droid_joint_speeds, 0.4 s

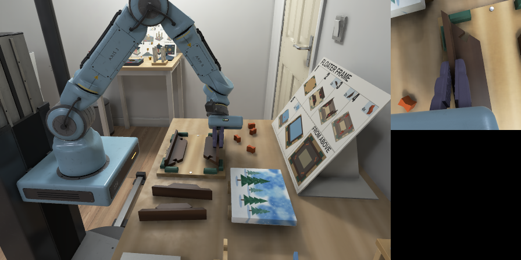R joints -9 35 11 113 -77 77 -53, 505 7 855, 1 -71 -71, -100 -1 0, 7. Torso joints 423. Camera 525 -696 1249, -11 89 -44, 99 11 -3

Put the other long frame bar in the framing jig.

[-0.01, 0.07, -0.01, 0.01, -0.02, -0.06, 0.09, 1.00, 0.000]
